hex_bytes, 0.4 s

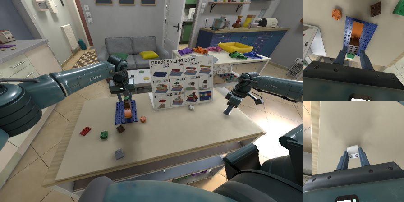R 449 457 453, -1 100 0, -69 0 -73, 30. L -138 368 452, -4 98 22, -98 0 -19, 40. Base. Head -23 40. Camera 505, 0 64 76, 100 0 0

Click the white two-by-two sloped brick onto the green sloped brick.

572A165E47FC7FB3D3FE482F9BC67E70786039296F800800800800800
